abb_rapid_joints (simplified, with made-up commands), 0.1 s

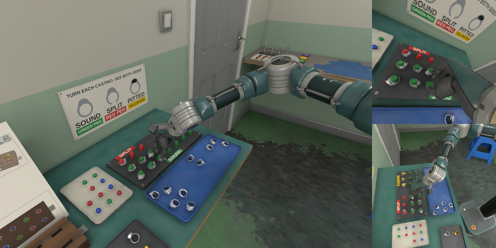R joints 88 44 -106 92 49 -61 94, 652 -190 45, 6 13 -99, 89 -46 0, 14, tips 16 26 125, 15 67 126, 6 43 72, -10 41 64, -21 40 58. Torso joints 668. Base. Camera 322 292 550, 35 -76 -55, -90 -43 1
MoveAbsJ [88.3,44.2,-106.2,91.5,48.9,-61.0,94.2], v10, fine, tool0;
g_MoveTo 13.9;
Set_thumb [15.6,26.0,125.0];
Set_index [15.4,66.5,125.7];
Set_middle [6.1,43.2,72.1];
Set_ring [-9.6,40.7,63.5];
Set_little [-21.2,39.7,57.7];
Set_torso [667.7];
Set_base [0.0,0.0,0.0];

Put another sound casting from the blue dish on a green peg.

MoveAbsJ [91.8,47.1,-108.0,95.0,50.6,-62.8,95.1], v150, fine, tool0;
g_MoveTo 18.1;
Set_thumb [15.6,23.6,125.0];
Set_index [15.4,70.0,125.7];
Set_middle [6.1,43.2,73.7];
Set_ring [-9.6,40.7,65.0];
Set_little [-21.2,39.7,58.7];
Set_torso [664.3];
Set_base [0.0,-0.1,0.0];
